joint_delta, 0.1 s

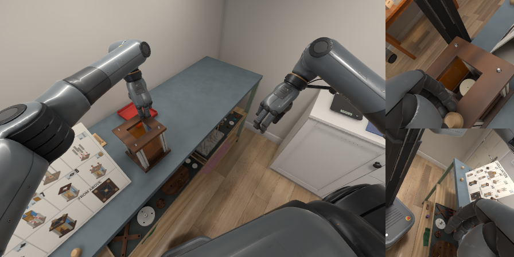R joints -14 76 27 114 122 -101 -76, 369 -401 244, -1 1 -100, -17 99 1, 54, tips 17 11 123, 27 82 125, 6 82 125, -13 40 67. L joints 86 13 -65 41 97 -101 -119, 643 8 201, 30 9 -95, 92 25 31, 26, tips 18 -26 123, 25 -68 124, 6 -69 124, -14 -42 56. Torso joints 741. Base. Camera 123 -29 642, 61 -23 -76, -35 -94 0

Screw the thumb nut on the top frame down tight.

R500501501500501499501501t500500500i500500500m500499500r500500500 L483551502568529579775502t499502500i500499500m500500500r500501504 T498 B500500500
